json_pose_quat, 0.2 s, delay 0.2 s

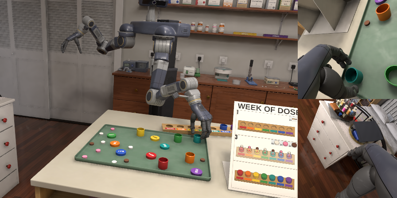R 420 -370 1101, 0 0 -100, 97 -26 0, 96, tips 15 -12 123, 21 106 124, 4 106 125, -13 107 122, -28 104 102. L 191 657 844, 0 0 -100, -2 -100 0, 48, tips 15 -15 124, 24 -78 125, 6 -79 125, -10 -40 66, -21 -39 59. Base. Camera 1013 1368 1290, -57 -77 -27, -81 58 7
{"right": {"position": [0.420, -0.370, 1.101], "rotation": [0.000, 0.793, 0.609, 0.000], "gripper": 0.096, "thumb": [0.015, -0.012, 0.123], "index": [0.021, 0.106, 0.124], "middle": [0.004, 0.106, 0.125], "ring": [-0.013, 0.107, 0.122], "little": [-0.028, 0.104, 0.102]}, "left": {"position": [0.191, 0.657, 0.844], "rotation": [0.001, 1.000, -0.009, -0.002], "gripper": 0.048, "thumb": [0.015, -0.015, 0.124], "index": [0.024, -0.078, 0.125], "middle": [0.006, -0.079, 0.125], "ring": [-0.010, -0.040, 0.066], "little": [-0.021, -0.039, 0.059]}, "base": [0.000, 0.000, 0.000]}

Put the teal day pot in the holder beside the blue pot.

{"right": {"position": [0.420, -0.369, 1.101]}, "left": {"position": [0.191, 0.657, 0.834], "rotation": [0.000, 1.000, -0.009, -0.001], "thumb": [0.016, -0.014, 0.124], "ring": [-0.010, -0.040, 0.065]}}
